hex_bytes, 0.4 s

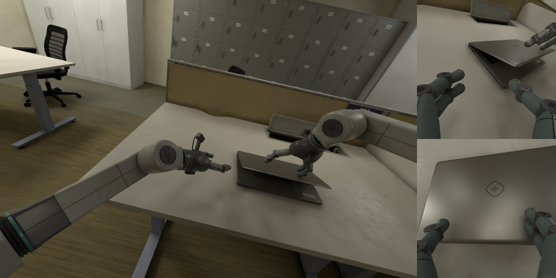R 343 349 465, -7 92 38, 98 13 -13, 113, tips 0 -65 145, 12 64 147, -12 65 146. L 101 372 456, 73 41 54, 67 -26 -70, 66, tips 0 43 146, 12 -40 147, -12 -40 147. Camera 454, 10 52 85, 98 -18 0

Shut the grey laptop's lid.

6CB84E9F58016EE7FB1CD8008008008008008008008008007FF7FD7FF800800800799800800800800800800800800800
